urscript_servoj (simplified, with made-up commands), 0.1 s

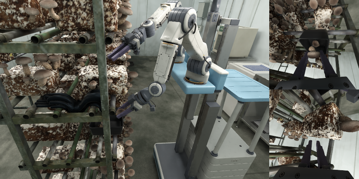R joints -51 30 85 -89 10 84, 753 322 1414, 70 58 -41, -68 72 -16, 15. L joints 36 40 126 112 39 -144, 725 333 1126, 69 -23 -69, 11 97 -21, 39. Torso joints 939. Camera 717 975 1604, -9 -88 -47, -100 8 3
right: servoj([-0.8816, 0.5264, 1.4763, -1.5560, 0.1766, 1.4656])
right: rq_move(208)
left: servoj([0.6320, 0.6980, 2.1936, 1.9519, 0.6893, -2.5193])
left: rq_move(131)
set_torso([0.939])

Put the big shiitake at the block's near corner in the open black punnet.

right: servoj([-0.8821, 0.5274, 1.4747, -1.5532, 0.1778, 1.4631])
left: servoj([0.6302, 0.6987, 2.1983, 1.9574, 0.6984, -2.5276])
left: rq_move(149)
